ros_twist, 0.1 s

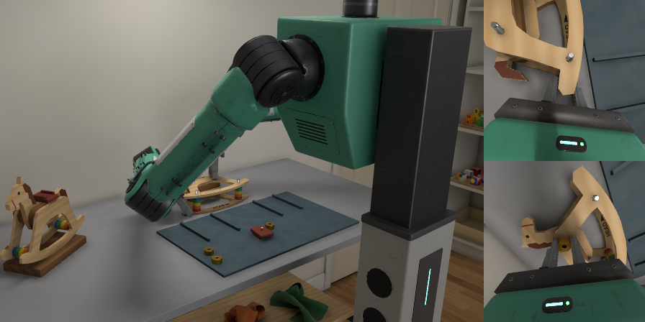R 668 -61 83, 0 0 -100, -94 35 0, 25. L 593 99 17, -16 -53 -83, -95 30 0, 26. Base. Camera -684 951 673, 73 -61 -31, -64 -77 2

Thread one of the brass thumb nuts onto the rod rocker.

right_twist: {linear: {x: 0.000, y: 0.000, z: 0.000}, angular: {x: 0.00, y: 0.00, z: 0.00}}
right_gripper: {position: 0.016}
left_twist: {linear: {x: 0.000, y: 0.000, z: 0.000}, angular: {x: 0.00, y: 0.00, z: 0.00}}
left_gripper: {position: 0.026}
cmd_vel: {linear: {x: 0.000, y: 0.000}, angular: {z: 0.00}}
